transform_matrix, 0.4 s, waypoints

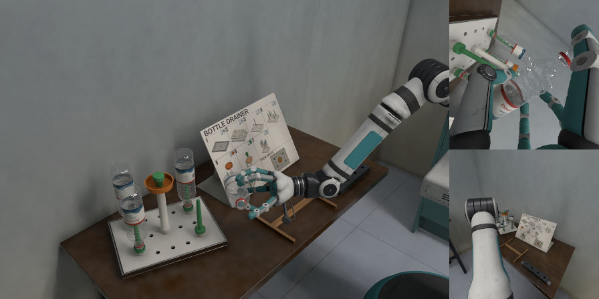R 512 684 235, 64 77 -1, 26 -21 94, 61, tips 0 -38 147, 105 -34 135, 23 31 147, -22 31 147, -105 -34 135. Base. Camera -116 1393 997, 59 -60 -54, -72 -69 -2
matrix: -0.721 0.265 0.640 0.512 0.604 -0.213 0.768 0.684 0.340 0.940 -0.006 0.235; gripper: 0.061; thumb: 0.000 -0.038 0.147; index: 0.105 -0.034 0.135; middle: 0.023 0.031 0.147; ring: -0.022 0.031 0.147; little: -0.105 -0.034 0.135
base: 0.000 0.000 0.000

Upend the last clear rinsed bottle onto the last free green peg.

matrix: -0.753 -0.213 0.623 0.543 0.598 0.175 0.782 0.696 -0.276 0.961 -0.005 0.260; gripper: 0.046; thumb: 0.000 -0.035 0.146; ring: -0.020 0.027 0.146
